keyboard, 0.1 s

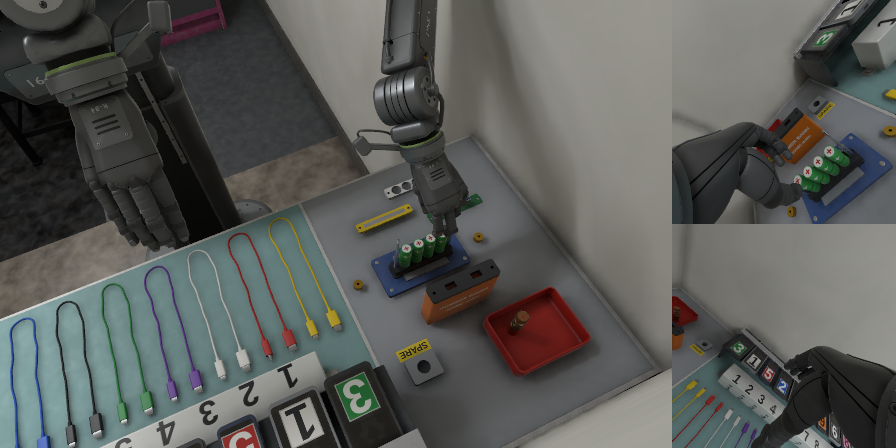R -200 395 280, 0 100 0, 40 0 -92, 81, tips 13 -10 103, 18 89 104, 3 90 105, -11 90 102, -24 88 86. L 111 647 397, 10 99 4, -41 1 91, 30, tips 12 -18 105, 20 -60 106, 5 -60 105, -9 -34 55, -19 -33 48. Base. Camera 774, -5 85 52, 100 6 0

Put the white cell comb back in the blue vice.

L> a2 f5 w20 j1 z6
